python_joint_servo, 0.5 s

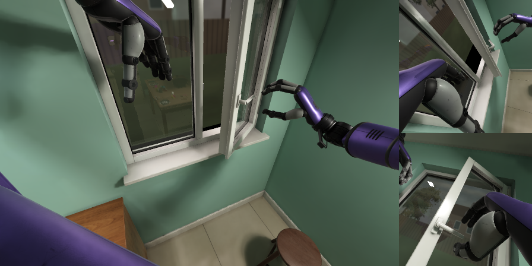R joints 84 26 -107 60 -129 -54 -128, 960 -10 1465, 23 93 -27, 21 23 95, 71, tips 26 33 217, 37 130 219, 7 130 219, -22 131 213, -48 134 191. L joints -1 128 35 128 108 -65 58, 552 368 1651, 0 0 -100, -100 0 0, 168, tips 26 19 216, 37 -182 218, 7 -183 219, -22 -184 213, -49 -181 180. Torso joints 783. Camera 118 31 1836, 75 29 -59, 36 -93 -1
right.servo_j([1.465, 0.452, -1.860, 1.041, -2.249, -0.949, -2.226])
right.gripper.move(0.071)
right.move_thumb(0.026, 0.033, 0.217)
right.move_index(0.037, 0.130, 0.219)
right.move_middle(0.007, 0.130, 0.219)
right.move_ring(-0.022, 0.131, 0.213)
right.move_little(-0.048, 0.134, 0.191)
left.servo_j([-0.026, 2.238, 0.618, 2.232, 1.883, -1.134, 1.005])
left.gripper.move(0.168)
left.move_thumb(0.026, 0.019, 0.216)
left.move_index(0.037, -0.182, 0.218)
left.move_middle(0.007, -0.183, 0.219)
left.move_ring(-0.022, -0.184, 0.213)
left.move_little(-0.049, -0.181, 0.180)
torso.move(0.783)

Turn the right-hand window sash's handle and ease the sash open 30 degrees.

right.servo_j([1.483, 0.491, -1.901, 1.053, -2.248, -0.999, -2.203])
right.gripper.move(0.070)
left.servo_j([-0.025, 2.238, 0.618, 2.234, 1.881, -1.134, 1.007])
